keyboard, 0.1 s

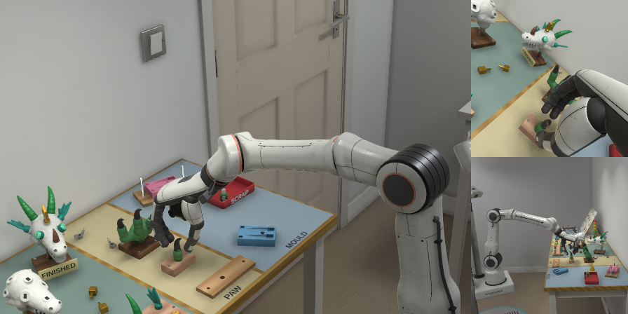R -175 933 1354, -8 100 0, -89 -7 45, 35, tips 22 38 177, 34 95 178, 9 95 178, -14 57 94, -30 55 85. Camera 1810, -2 47 88, 100 4 0

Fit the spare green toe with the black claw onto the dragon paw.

> a2 f7 w1
